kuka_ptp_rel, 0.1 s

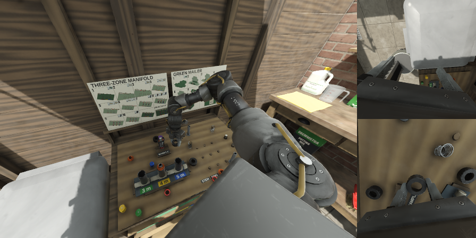R joints 95 45 -123 97 -60 0 -143, 509 -373 75, 1 0 -100, -97 -24 0, 47. L joints 141 46 -132 121 -71 27 -150, 441 352 346, 0 0 -100, 80 -60 0, 110. Torso joints 816. Base. Camera 115 -56 693, 58 -51 -64, -66 -75 0

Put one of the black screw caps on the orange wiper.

R: PTP_REL {A1 1.79, A2 -0.81, A3 0.74, A4 3.42, A5 -1.90, A6 0.55, A7 0.82}
R: GRIP(42.6)
L: PTP_REL {A1 -0.04, A2 -0.01, A3 -0.02, A4 -0.08, A5 0.01, A6 -0.01, A7 -0.07}
